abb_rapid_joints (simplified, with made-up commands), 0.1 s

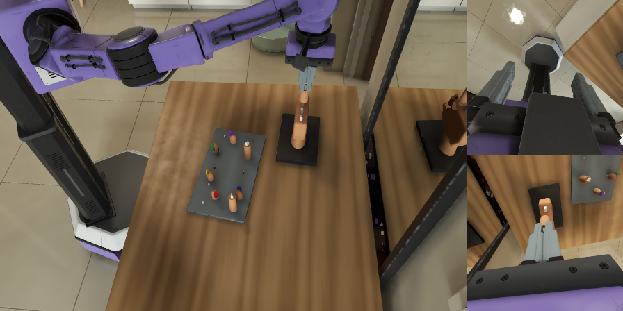R joints 128 57 53 57 68 119 79, 550 -533 1103, 0 0 -100, -83 56 0, 4. L joints 152 14 58 90 1 -104 88, 423 26 1209, 0 0 -100, 0 -100 0, 94. Torso joints 754. Base. Camera 179 -1066 1716, 19 56 -81, 91 -40 -6
T_ROB_R: MoveAbsJ [127.6,56.8,52.5,57.4,68.4,119.3,78.5], v10, fine, tool0;
T_ROB_R: g_MoveTo 3.9;
T_ROB_L: MoveAbsJ [151.6,14.4,58.1,90.0,1.3,-104.2,88.2], v10, fine, tool0;
T_ROB_L: g_MoveTo 94.0;
Set_torso [754.1];
Set_base [0.0,0.0,0.0];

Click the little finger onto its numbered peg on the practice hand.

T_ROB_R: MoveAbsJ [126.3,57.7,53.1,58.5,68.8,117.5,80.0], v60, fine, tool0;
T_ROB_R: g_MoveTo 0.0;
T_ROB_L: MoveAbsJ [151.6,14.4,58.1,90.0,1.4,-104.2,88.2], v10, fine, tool0;
Set_base [0.2,0.0,0.0];
